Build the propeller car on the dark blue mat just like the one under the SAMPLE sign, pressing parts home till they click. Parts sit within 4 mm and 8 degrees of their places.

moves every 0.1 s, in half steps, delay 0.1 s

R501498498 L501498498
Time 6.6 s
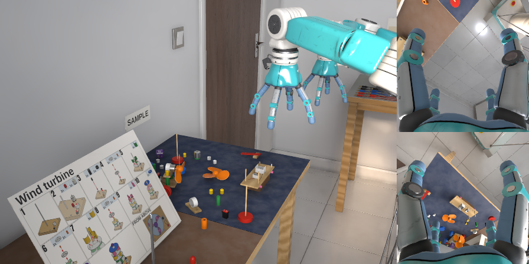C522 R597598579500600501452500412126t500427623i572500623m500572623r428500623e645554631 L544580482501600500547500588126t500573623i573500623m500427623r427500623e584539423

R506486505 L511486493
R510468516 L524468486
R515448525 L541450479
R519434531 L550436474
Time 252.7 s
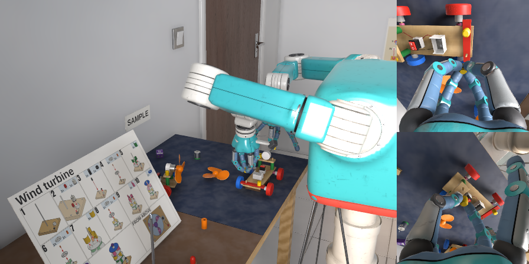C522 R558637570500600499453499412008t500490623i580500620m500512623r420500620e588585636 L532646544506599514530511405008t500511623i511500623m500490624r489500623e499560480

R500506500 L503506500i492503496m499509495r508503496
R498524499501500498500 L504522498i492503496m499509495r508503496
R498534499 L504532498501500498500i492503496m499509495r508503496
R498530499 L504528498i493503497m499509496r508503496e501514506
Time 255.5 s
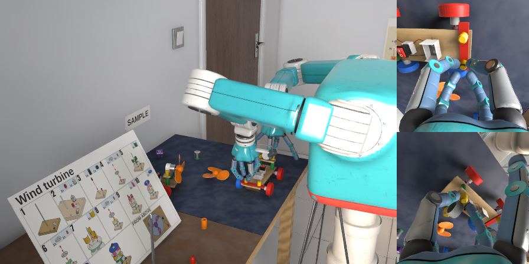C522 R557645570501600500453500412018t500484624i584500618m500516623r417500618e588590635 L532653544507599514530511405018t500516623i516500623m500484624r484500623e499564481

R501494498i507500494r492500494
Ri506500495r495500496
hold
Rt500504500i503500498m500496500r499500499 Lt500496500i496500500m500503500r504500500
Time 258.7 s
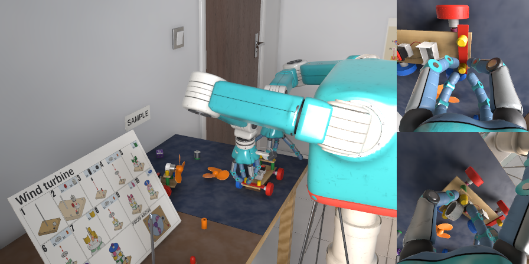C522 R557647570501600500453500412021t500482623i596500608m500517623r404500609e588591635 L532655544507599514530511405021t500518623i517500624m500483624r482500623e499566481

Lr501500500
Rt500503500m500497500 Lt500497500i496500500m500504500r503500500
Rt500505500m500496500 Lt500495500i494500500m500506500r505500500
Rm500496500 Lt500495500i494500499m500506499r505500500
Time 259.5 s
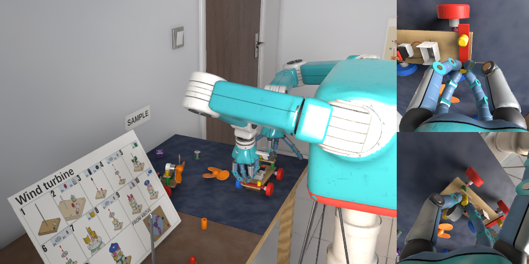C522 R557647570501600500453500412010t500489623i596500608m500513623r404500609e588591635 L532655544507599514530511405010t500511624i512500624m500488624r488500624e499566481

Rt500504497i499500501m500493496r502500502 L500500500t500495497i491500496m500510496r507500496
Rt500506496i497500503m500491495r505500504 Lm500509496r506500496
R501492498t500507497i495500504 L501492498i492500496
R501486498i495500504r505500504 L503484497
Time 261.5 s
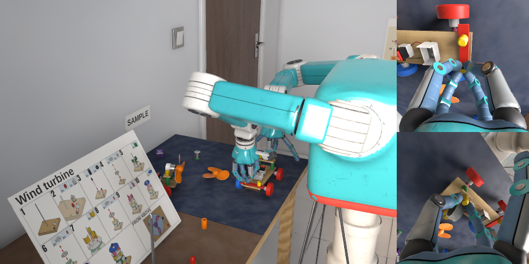C522 R557647570501600500453500412008t500490623i586500616m500512623r414500616e588591635 L532655544507599514530511405008t500511623i511500623m500489624r489500623e499566481

hold
hold
Rt500502499m500497498r499500500 Lt500496498i495500497m500506497r504500498
R501498498t500501500m500499500 Lt500499500i499500500m500501500r501500500
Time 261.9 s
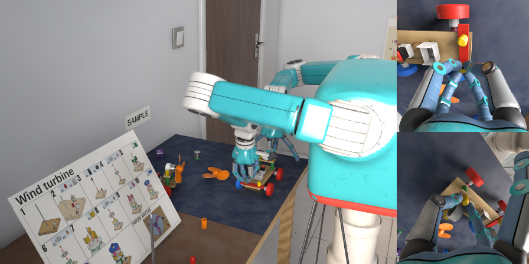C522 R557647570501600500453500412008t500490623i586500616m500512623r415500616e588591635 L532655544507599514530511405008t500511623i511500623m500489624r489500623e499566481

Rt500498500m500501500 Lt500501500i501500500m500499500r499500500
R501496498t500497500m500503500 L501494498t500503500i502500500m500497500r497500500
R501482498t500496500m500504500 L501476498t500504499i504500499m500496499r496500499
R501466498t500496500m500504500 L498456499500498500500t500504500r496500500
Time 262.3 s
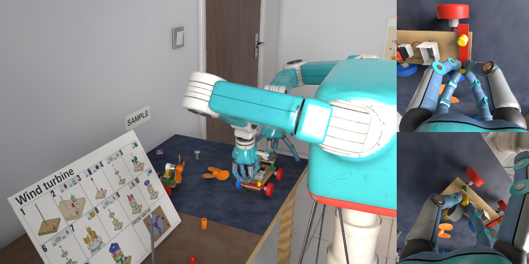C522 R557647570501600500453500412012t500488623i586500616m500513623r413500616e588591635 L532655543507599514530511405012t500512624i513500624m500487624r488500623e498566481

R503456500t500497500i504500497m500502500r496500497 L489448491497488500500t500503500i503500500m500497500
R503454500t500498500i507500495r494500495 L478454482496478499500m500498500
R501458498r493500494 L468462479496470499500
R501464498i505500496r494500495 L463472475494466498500
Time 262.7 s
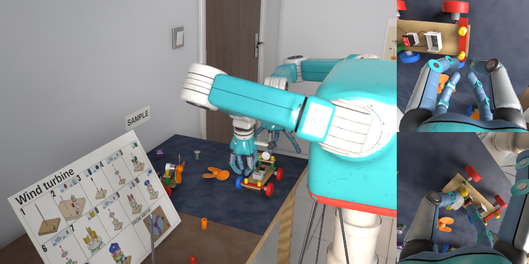C522 R557639570501600500453500412019t500484623i589500614m500516623r411500614e587587635 L530646542506599513538510408019t500516623i516500623m500484623r485500623e498559477

R500478500i504500497 L462476474493466499500e496476476
Rr497500498 L462476474493466499500
L463476475493464499500
R501498498 L462476474493464499500
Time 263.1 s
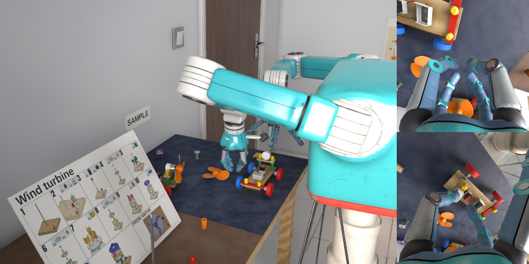C522 R557635570501600500453500412019t500484623i596500609m500516623r404500609e587584635 L521641536504599509560505420020t500516623i516500623m500484623r484500623e496554471

L462478474493464499500
L463478475494464501500
L462476474494466501500
L462476474493466502500
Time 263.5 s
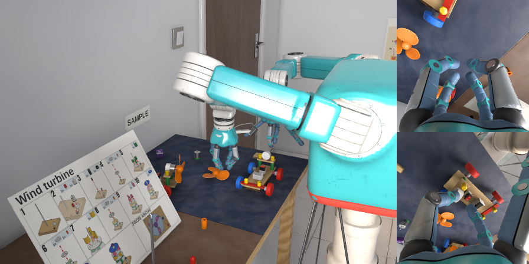C522 R557635570501600500453500412019t500484623i596500609m500516623r404500609e587584635 L513636531503600505580501439020t500516623i516500623m500484623r484500623e495551465

L466478475493466502500
L468478476496468502500
L474482481496474502500
L480486486497482500500
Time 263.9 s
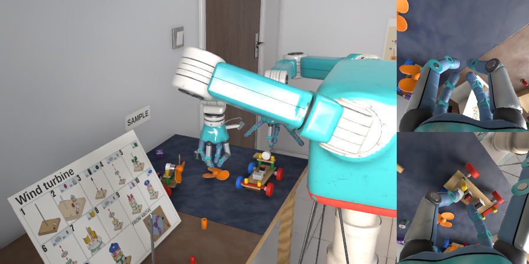C522 R557635570501600500453500412019t500484623i596500609m500516623r404500609e587584635 L505632526501600501592500461020t500516623i516500623m500484623r484500623e495548459

L489492494499490502500
hold
hold
hold
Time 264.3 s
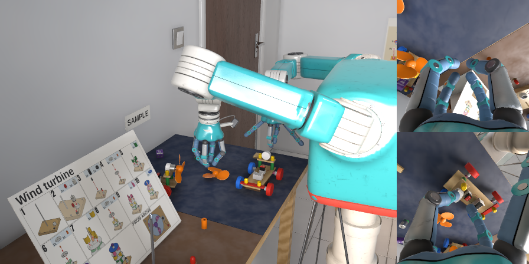C522 R557635570501600500453500412019t500484623i596500609m500516623r404500609e587584635 L502631524500600500595500470020t500516623i516500623m500484623r484500623e495547458

hold
Rt500499500
Rt500492503i497500503m500508503r503500503
Rt500474506i490500508m500526506r511500508
Rt500456503i482500512m500544503r518500512
Rt500454497i480500512m500547497r520500512
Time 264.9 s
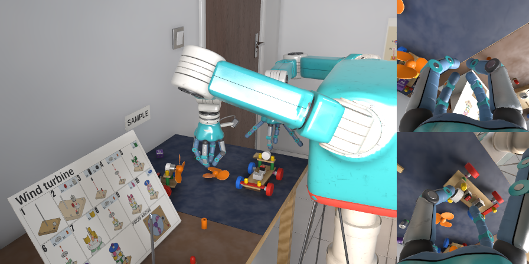C522 R557635570501600500453500412050t500467628i591500613m500531628r410500614e587584635 L502631524500600500595500469020t500516623i516500623m500484623r484500623e495547458

Rt500468494m500534494
hold
hold
hold
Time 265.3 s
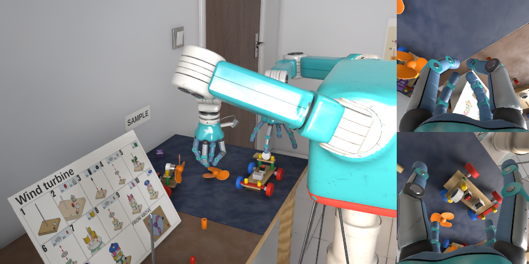C522 R557635570501600500453500412126t500428624i574500623m500571624r426500623e587584635 L502631524500600500595500469020t500516623i516500623m500484623r484500623e495547458

R481496513500504500500t500504500i495500500m500497500r505500500
R460496527500510500500t500512500i487500500m500489500r513500500
R443496538502514501500m500489500
R431494547500516503500t500509499i490500499m500490499r510500499
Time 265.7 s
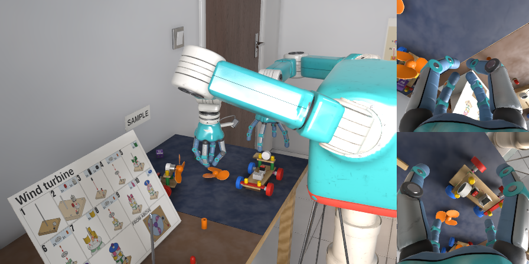C522 R551635574501600500449501414116t500435624i564500624m500565624r436500624e587583636 L502631524500600500595500469020t500516623i516500623m500484623r484500623e495547458

R425494550499516502500t500506499i490500499m500490499r510500499
R425496550500518500500t500506500i489500500m500489500r511500500
R424496549502518501500t500506500i488500500m500488500r512500500
R424496549502518501500t500506500i488500500m500488500r512500500
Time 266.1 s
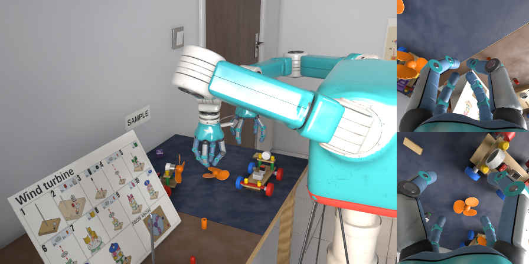C522 R535634585501600500438501421095t500444623i552500623m500552623r448500623e586583635 L502631524500600500595500469020t500516623i516500623m500484623r484500623e495547458

R425498550500516503500t500507500i488500500m500489500r512500500
R425500550500516503500t500508500i489500500m500488500r511500500
R425504550502518501500t500509500i495500500m500495500r505500500
R427510549500518500500t500509500i495500500m500495500r505500500
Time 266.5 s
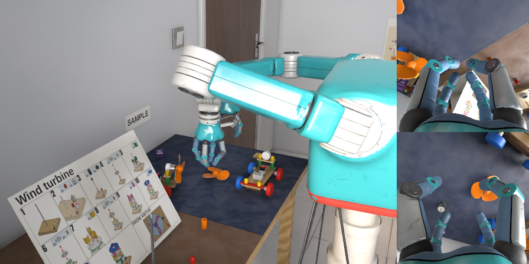C522 R518635596500600500429500430073t500453623i539500623m500539623r461500623e581582632 L502631524500600500595500469020t500516623i516500623m500484623r484500623e495547458

R431524547500518500500t500510500
R434538546502518501500t500502500i493500499m500492499r507500499
R436542543502518501500t500503500i499500500m500498500r501500500
R440542539500518503500t500503499i496500499m500496499r504500499
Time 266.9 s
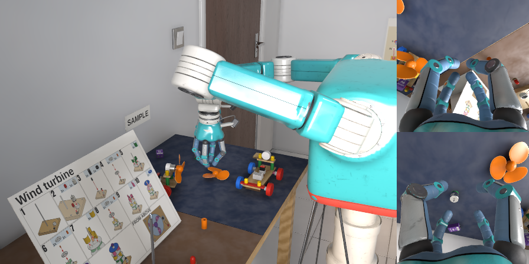C522 R503641606501600500420501440059t500461623i534500623m500534623r466500623e573585625 L502631524500600500595500469020t500516623i516500623m500484623r484500623e495547458

R451534532500514503500t500503500i502500500m500502500r498500500
R464524525502510501500t500502500
R481510513502506501500
R496502505
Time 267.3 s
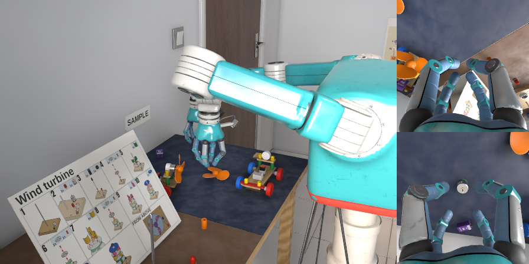C522 R493648613501600499415500448056t500464623i535500623m500534623r465500623e565588615 L502631524500600500595500469020t500516623i516500623m500484623r484500623e495547458

R502498501
hold
R501500498t500504500i496500500m500496500r504500500
R501514498t500505500m500495500
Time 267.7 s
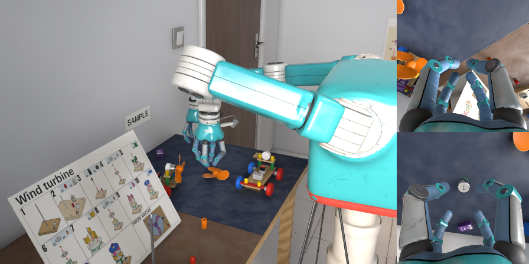C522 R493649613500600500415500448057t500465623i535500623m500535623r465500623e565588614 L502631524500600500595500469020t500516623i516500623m500484623r484500623e495547458

R503532497t500505500i496500500r504500500
R503538497t500505500i496500500m500495500r504500500
R500538500502502501500t500505500i496500500m500496500r504500500
R500538500t500505500i496500500m500496500r504500500
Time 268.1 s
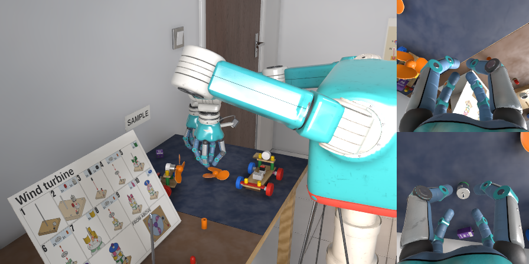C522 R493656613500600500415500448044t500471623i530500623m500529623r470500623e564591612 L502631524500600500595500469020t500516623i516500623m500484623r484500623e495547458

R501532498t500505500i496500500m500496500r504500500e496510489
R503518500t500505500i496500500m500496500r504500500
Rt500505500i496500500m500496500r504500500
Rt500505500i496500500m500496500r504500500
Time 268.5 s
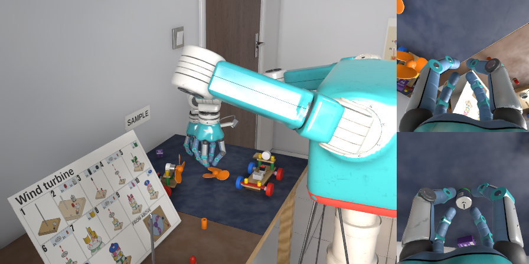C522 R493662613500600500414500449034t500478623i526500623m500525623r474500623e564594610 L502631524500600500595500469020t500516623i516500623m500484623r484500623e495547458

Rt500505500i496500500m500496500r504500500
Rt500505500i496500500m500495500r504500500
R501496498t500505500i496500500m500495500r504500500
Rt500505500i496500500m500495500r504500500
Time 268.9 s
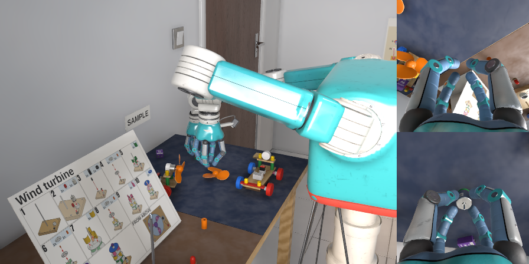C522 R493662613500600500414500448023t500484623i521500623m500520623r479500623e564594610 L502631524500600500595500469020t500516623i516500623m500484623r484500623e495547458

Rt500500499i496500500m500499500r504500500 L503498500501500498500t500495500i495500500m500504500r504500500
Rt500499499i496500500m500500499r504500500 L511500506507498495500m500505500r505500500e500500497
Ri501500500m500500499r504500500 L520502514515494491500t500494500i494500500m500505500r505500500
Ri501500500r505500500 L528504520521488487500t500494500i494500500m500506500r505500500
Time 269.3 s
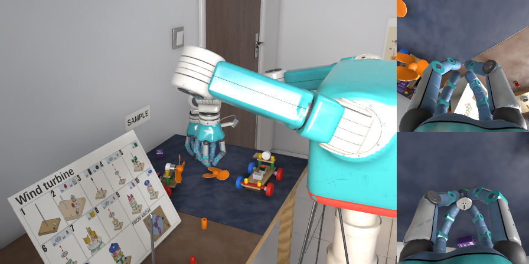C522 R493662613500600500414500448023t500484623i518500623m500520623r483500623e564594610 L503631525502600503596499470012t500512623i512500624m500487623r487500623e495547458

Rt500501500i497500499m500497499r502500499 L534506525527486483500t500495500i494500500m500506500r505500500
Rt500505498i490500496m500491497r507500496 L538508526531486481500t500494500i494500500m500506500r506500500
Rt500508496i486500494m500487494r510500494 L538508526531486481500t500495499i494500499m500506499r506500499
Rm500489495 L538508526529486480500t500497498i495500497m500504498r504500498
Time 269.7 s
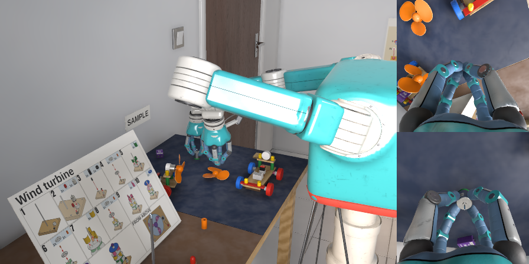C522 R493662613500600500414500448020t500485623i518500623m500518623r485500622e564594610 L510633531513596524598492480002t500507624i508500625m500492624r491500624e493551453

R501492498t500506497m500489495 L538508529528486479500t500494497i490500495m500508496r508500496
R503472500 L538510529529486477500m500508496
R507452498496500502500 L538510529529486477500i491500496e491534485
R526454493484502507500 L540510527529488477500t500494497e494536492
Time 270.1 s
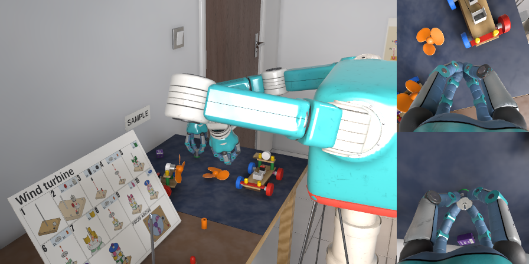C522 R493659613500600500414500448019t500486622i518500623m500518622r485500622e564593611 L519635538524586546597479487000t500506624i507500624m500493624r493500624e491558449

R544466487474504513500 L540510527527490476500
R555478486469506513500 L538510529526490475500
R557480484467504515500t500507497i485500493m500487494r511500495 L538510529526488475500t500495497
R558484483466504516500t500509496i484500492m500485493r513500494 L540510527526490475500i492500496
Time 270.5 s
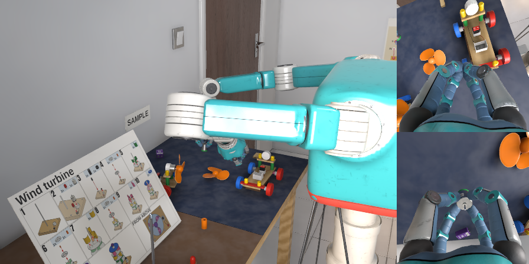C522 R502652609491598481414483453019t500486622i518500623m500518622r486500622e576593625 L527637545534569564593464490000t500506624i507500625m500493624r492500624e489567448

R560486484465506515500t500507497i485500493m500487494r511500495 L540510527527492473500
R558488483466506513500t500506497i487500494m500488495r510500495 L538512529527492473500
R556488482466504513500 L537512528526492472500
R558490483465504515500i488500494m500489495r509500495 L538510529526492472500r507500496
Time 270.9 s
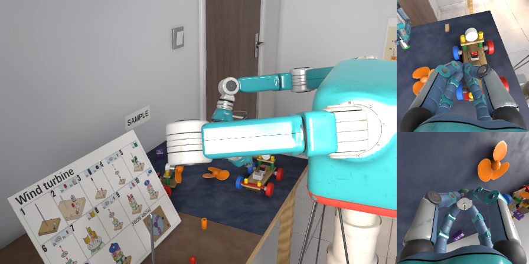C522 R514650605479588458415462463019t500486622i518500623m500518623r486500622e594598636 L535640551541548578584448487000t500507624i507500625m500493624r493500624e489582448

R560494484465504515500r509500496e582524520 L538510529524492473500m500507496
R558494483466504513500 L538512529524494473500i493500496e523574513
R556494482466504513500 L535510526523496475500t500496497r506500497e518548528
R558496483466504513500 L529508521519498480500e514532527
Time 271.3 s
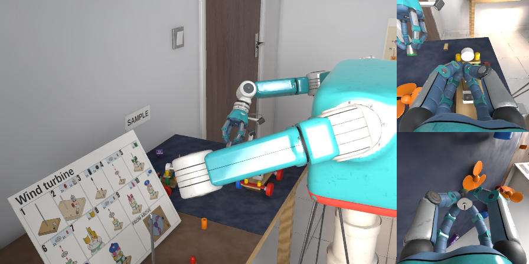C522 R526648601469572438419446478019t500486622i518500623m500518623r485500622e612603641 L543642558544524586573435480000t500507624i507500625m500493624r493500624e494601449

R558496483466504513500 L521504515514498486500e512524523
R556492482466502513500 L512502507508498491500
R556492482464502512500
R556492482464502512500 Lm500506497
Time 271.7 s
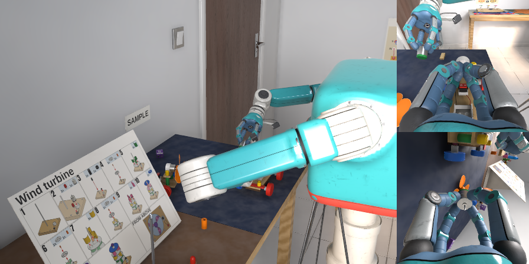C522 R538647597461551423425434495019t500486622i518500623m500518623r485500622e628610640 L547643561545512589567430475000t500507623i507500624m500493624r493500624e496606453

R556494482464502512500
R556494482464502512500
R556492482464502512500
R554492482466500513500e552532468
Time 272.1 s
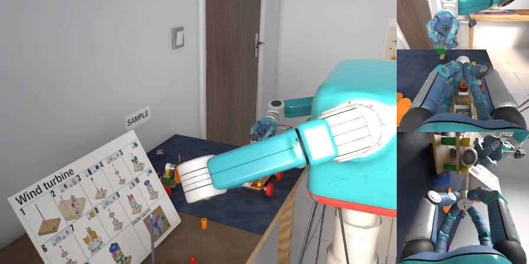C522 R550645593456525414431429515019t500486622i518500623m500518623r485500622e643618635 L547643561545512589567430476001t500507623i507500624m500493624r493500624e496606453

R551494482469500513500
R541494485475500508500 Li494500497
R530494488481500505500e526526472
R518496494489500504500
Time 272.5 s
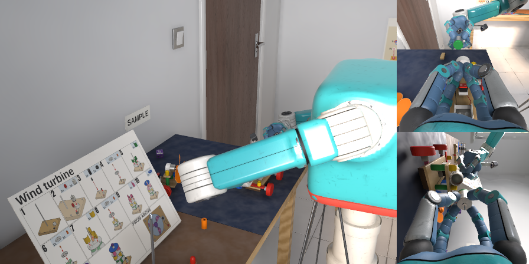C522 R559644589454503411436429530019t500486622i518500623m500518623r485500622e653624629 L547643561545512589567430476001t500507623i507500624m500493624r493500624e496606453

R507498498
hold
Rm499488495 Lr505500497
R500500497m499488495 Lt500496498
R494508485500498500500m499488495
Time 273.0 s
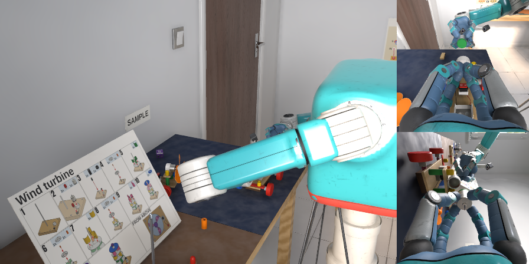C522 R561643589454500411437429532019t500486622i518500623m500518623r485500622e655626626 L547643561545512589567430476000t500507623i507500624m500493624r492500624e496606453

R488518470m499488494 L503500500i494500496m500505496
R486520463499498502500m499488494r509501496 L505508507t500497497
R485518465499498502500m499488494r509501496 L509518515
R487512471t500506497i488501495m498489495r509501496 L512522517498500499500
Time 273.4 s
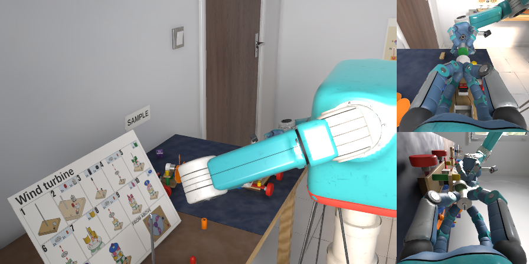C522 R558647582456499410437429532019t500486622i518500623m500518622r485500622e652630624 L547644562545512589567430476001t500507623i507500624m500493623r493500623e496607454

R491504480i488501495m498489495r509501496 L512520517i495500497
R492498481m498489494r509501496 L510510516
R492496481i488501494m498489495 L510502513t500501500i499500500m500500501r501500500
R496496486i488501494m498489495 L504498508t500500501m500502500r502500500
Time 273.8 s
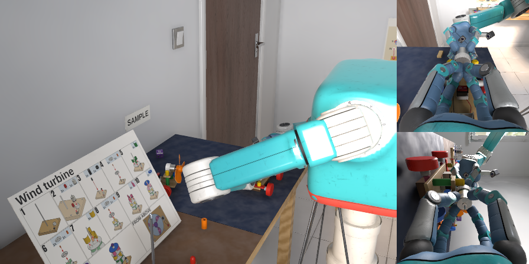C522 R556649578456499410437429532019t500485622i518500623m500518622r485500622e650633622 L550648565545512589566429476002t500507622i507500623m500493623r493500623e498610458

Ri488501494m498489495r508501496 L503498503t500499500r503500500
Rm498488495
Rm498488495 Lt500498499m500503499
Rt500505498i490501496m498490496r507501497
R502498501498498499500t500502499i496500498m499496498r503500499 Li501500499
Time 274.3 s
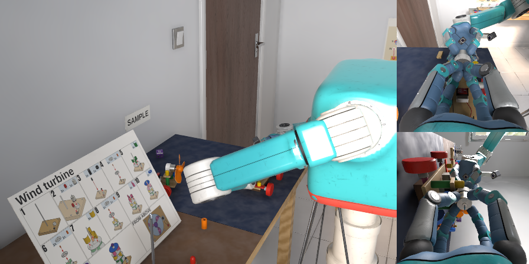C522 R555649577456499410437429532019t500486622i517500623m500518622r485500622e649633622 L550648566545512589566429476003t500508623i508500624m500492624r492500625e499611459

Rt500499500i501500500m500501500r499500500
R500498500500500500500t500498500i502500500m500502500r498500500
Rt500497500i503500500m500503500r497500500 Li501500500m500500499
Rt500496500i504500500m500504500r496500500 Lt500500498i497500498m500504497r506500497
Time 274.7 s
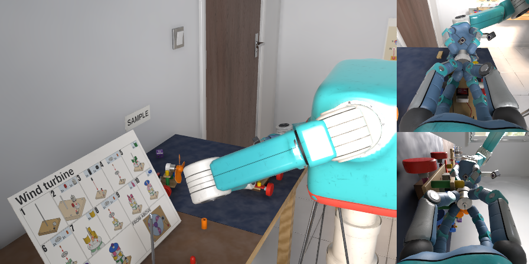C522 R555649577456498410436430532022t500484623i519500623m500520623r484500623e649633622 L550648566545512589566429476003t500508623i510500624m500492624r492500625e499611459

Rt500491500i507500500m500507500r491500500 Li495500497m500505496r507500495
R503496503i505500500m500505500 Lt500499498r506500496
R505496509i504500500
R505496512
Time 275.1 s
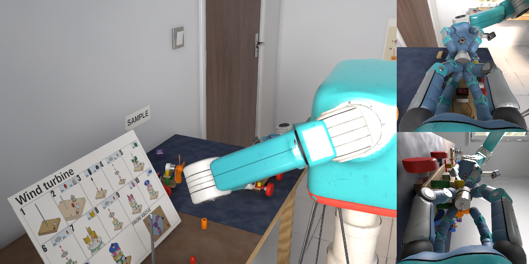C522 R555649577456499410437430532036t500476623i525500623m500525623r477500623e649633622 L550648566545512589566429476003t500509622i508500622m500493622r493500623e499611459

R505496512t500499500
R504496508r499500500
hold
hold
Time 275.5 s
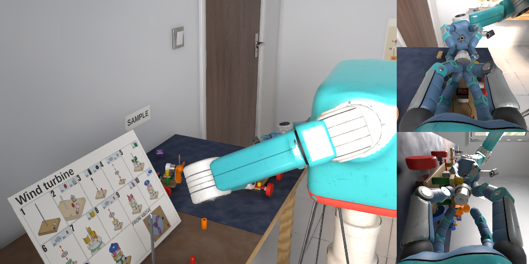C522 R556648580456499410437430532039t500474623i527500623m500526623r474500623e650632623 L550648566545512589566429476003t500509622i508500622m500493622r493500623e499611459

Ri499500500 Lm500504498
Rt500504500i495500500m500496500r504500500
hold
Ri495500500m500496500
Rt500504500i495500500m500496500r504500500
Ri495500500m500496500r504500500
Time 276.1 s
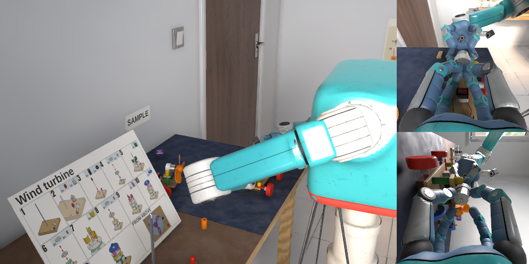C522 R556648580456499410437430532032t500477623i522500623m500523623r477500623e650632623 L550648566545512589566429476003t500509622i508500622m500493622r493500623e499611459

Rt500504501i495500500m500496501
Rt500504501i495500500m500496501r504500501 Lr505500497
Rt500504500i495500500m500495500r504500500
Rt500505500i495500500m500494499r505500500
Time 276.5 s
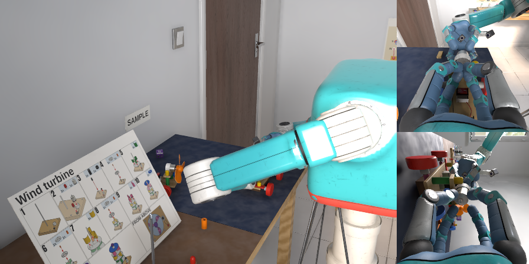C522 R556648580456499410437430532024t500482623i517500623m500519624r481500623e650632623 L550648566545512589566429476003t500509622i508500622m500493622r493500623e499611459

Rt500505500i494500500m500494500r505500500
Rt500505500i494500500m500495500r505500500
Rt500505500i496500500m500495500r505500500
Rt500505500i500500499m500494500r505500500
